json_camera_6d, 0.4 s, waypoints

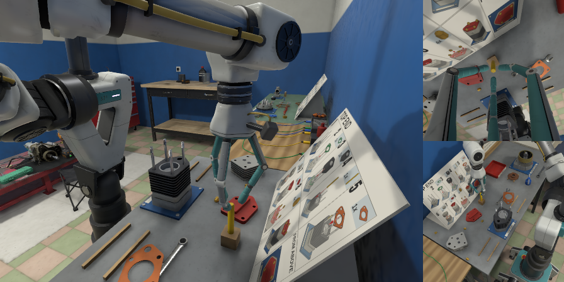R 41 121 445, 1 93 36, -99 5 -9, 28, tips 0 -20 200, 17 10 200, -18 10 199. Camera 392, -2 -93 -36
{"arm": {"position": [0.041, 0.121, 0.445], "rotation": [0.101, 0.354, -0.930, -0.995, 0.045, -0.091], "gripper": 0.028, "thumb": [0.000, -0.020, 0.200], "index": [0.017, 0.010, 0.200], "middle": [-0.018, 0.010, 0.199]}}

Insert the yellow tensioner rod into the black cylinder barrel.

{"arm": {"position": [0.042, 0.141, 0.450], "rotation": [0.101, 0.355, -0.930, -0.995, 0.049, -0.089], "gripper": 0.028, "thumb": [0.000, -0.020, 0.200], "index": [0.018, 0.010, 0.200], "middle": [-0.017, 0.010, 0.200]}}
